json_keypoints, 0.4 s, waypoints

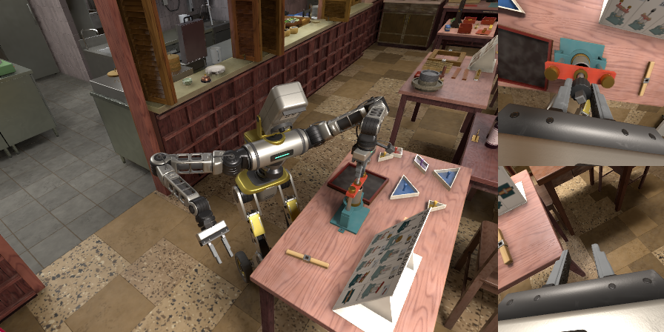R 393 -402 114, 76 13 -64, 17 -99 0, 38. L 378 205 262, 0 0 -100, 41 -91 0, 31. Base. Camera 1043 -550 1009, -74 31 -60, 42 90 -6
{"right": {"points": [302.7, -417.9, 190.7, 388.4, -373.7, 113.5, 398.3, -430.7, 113.7]}, "left": {"points": [378.4, 205.6, 382.1, 388.7, 181.9, 262.2, 367.8, 228.4, 262.0]}, "base": [0.0, 0.0, 0.000]}

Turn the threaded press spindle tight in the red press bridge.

{"right": {"points": [302.2, -417.8, 191.0, 387.9, -373.6, 113.9, 397.9, -430.6, 114.0]}, "left": {"points": [376.6, 205.4, 380.4, 372.6, 196.4, 260.4, 382.3, 215.1, 260.5]}}
